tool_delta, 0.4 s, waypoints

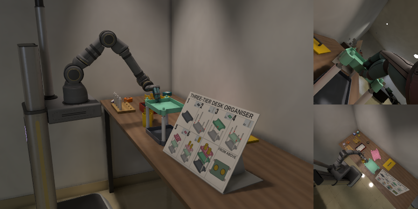R -2 410 1599, 24 77 -59, 26 -64 -73, 1, tips 13 32 105, 18 46 105, 3 46 105. Base. Camera 580, 0 26 97, 100 2 0

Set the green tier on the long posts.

R500492509499500500499t501509497i499492497m501494496 B500500500
